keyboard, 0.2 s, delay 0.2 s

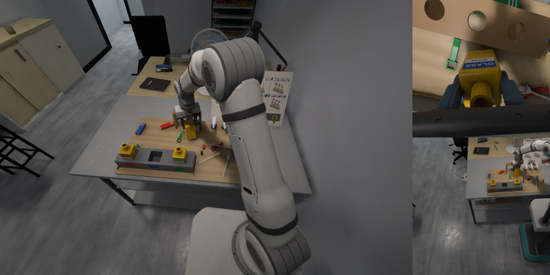R -85 596 557, 0 100 -1, 97 0 25, 50. Base. Camera 1489, 0 78 62, 100 0 0

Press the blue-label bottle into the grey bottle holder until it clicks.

> a15 r6 s19 k1 q17 x10
